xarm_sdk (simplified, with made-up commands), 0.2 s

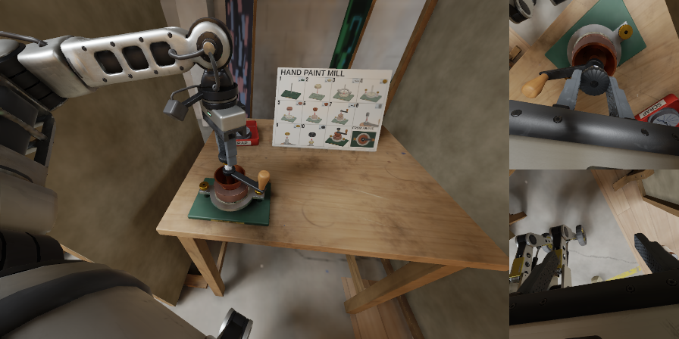R 269 -380 155, 0 0 -100, 0 -100 0, 110. L 375 225 173, 0 0 -100, 54 84 0, 36. Base. Head 25 42. Camera 116 35 413, 67 31 -67, 42 -91 0
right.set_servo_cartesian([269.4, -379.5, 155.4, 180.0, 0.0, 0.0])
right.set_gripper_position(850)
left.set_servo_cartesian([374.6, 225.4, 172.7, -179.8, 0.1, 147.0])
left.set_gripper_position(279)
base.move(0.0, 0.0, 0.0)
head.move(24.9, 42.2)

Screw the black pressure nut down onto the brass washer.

right.set_servo_cartesian([269.3, -379.7, 155.2, 180.0, 0.0, 0.0])
left.set_servo_cartesian([374.6, 224.4, 172.7, -179.8, 0.0, 147.1])
left.set_gripper_position(186)
